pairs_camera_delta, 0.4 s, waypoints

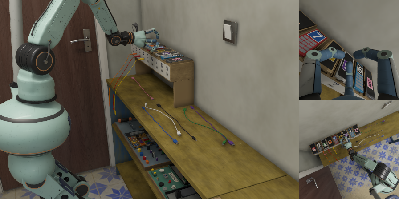R 46 -318 1831, 90 1 43, 43 9 -90, 23, tips 0 -20 132, 17 10 132, -17 10 132. Base. Camera 1460, -5 -93 -37

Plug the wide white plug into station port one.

position x=-1 y=+0 z=+1 rotation rx=-0.1 ry=+0.0 rz=+0.0 grip=+1 thumb thumb_x=+0 thumb_y=+0 thumb_z=+0 index index_x=+1 index_y=+0 index_z=+0 middle middle_x=+0 middle_y=+0 middle_z=+0 | base forward=+4 left=-10 turn_left=+0.0
